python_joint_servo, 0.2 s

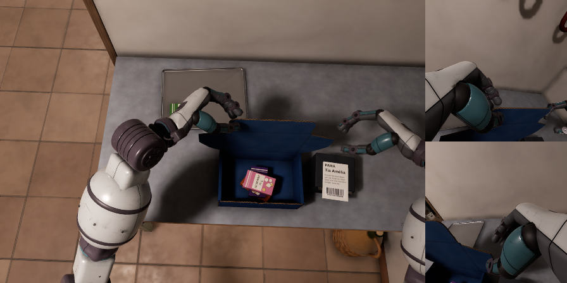R joints 100 34 -14 65 73 -82 24, 966 -341 229, 0 73 -68, 100 0 0, 36, tips 21 30 153, 30 86 155, 6 87 155. L joints 106 15 -29 76 62 -70 55, 970 -34 313, -1 -83 -56, -100 1 0, 15, tips 21 -40 153, 30 -75 154, 6 -76 154. Torso joints 270. Base. Camera 633 12 1044, 35 0 -94, 3 -100 1
right.servo_j([1.754, 0.594, -0.243, 1.142, 1.269, -1.437, 0.411])
right.gripper.move(0.036)
right.move_thumb(0.021, 0.030, 0.153)
right.move_index(0.030, 0.086, 0.155)
right.move_middle(0.006, 0.087, 0.155)
left.servo_j([1.851, 0.266, -0.503, 1.325, 1.080, -1.228, 0.955])
left.gripper.move(0.015)
left.move_thumb(0.021, -0.040, 0.153)
left.move_index(0.030, -0.075, 0.154)
left.move_middle(0.006, -0.076, 0.154)
torso.move(0.270)
base.move(0.000, 0.000, 0.000)

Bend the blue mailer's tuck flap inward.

right.servo_j([1.752, 0.593, -0.242, 1.142, 1.269, -1.436, 0.410])
right.move_thumb(0.022, 0.030, 0.153)
left.servo_j([1.843, 0.257, -0.515, 1.327, 1.070, -1.211, 0.962])
left.gripper.move(0.016)
left.move_index(0.030, -0.076, 0.155)
left.move_middle(0.006, -0.075, 0.153)
